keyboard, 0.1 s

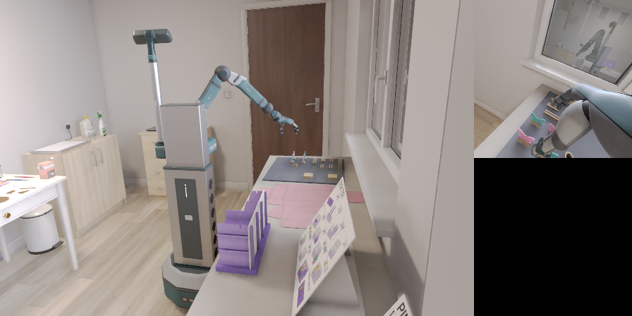R 323 456 2153, 16 92 37, 97 -7 -24, 79, tips 15 1 125, 21 93 127, 4 96 125. Base. Camera 669, -1 28 96, 100 5 0

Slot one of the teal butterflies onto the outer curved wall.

> d2 f18 s6 k1 x15 thumb 0 3 0 index 0 -4 0 middle 0 -5 0
